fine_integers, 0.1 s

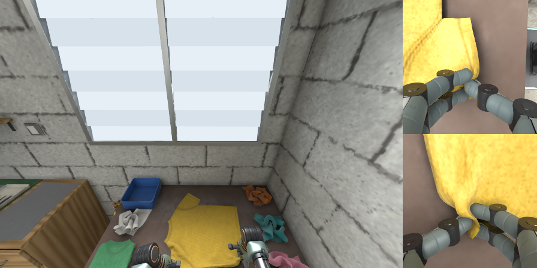R 447 -203 14, 5 2 -100, 100 0 5, 0, tips 0 -6 140, 12 8 143, -12 7 143. L 365 115 38, -1 -37 -93, -100 0 0, 0, tips 0 3 141, 12 -6 145, -12 -7 145. Base. Head 0 28. Camera 142 0 880, 88 0 -47, 0 -100 0
44670,-20343,1407,22074,22035,783,0,0,-551,14019,1151,801,14294,-1152,736,14296,36542,11504,3791,20109,-20124,3812,0,0,313,14123,1152,-559,14473,-1152,-721,14495,0,0,0,9,4872

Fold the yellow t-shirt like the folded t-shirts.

44942,-20336,1129,22087,22044,773,0,0,859,13283,1152,-487,13770,-1151,-528,13785,36608,11490,3755,20109,-20119,3803,0,0,-1765,12798,1152,1412,13380,-1152,1369,13391,-14,-12,-1,6,4896
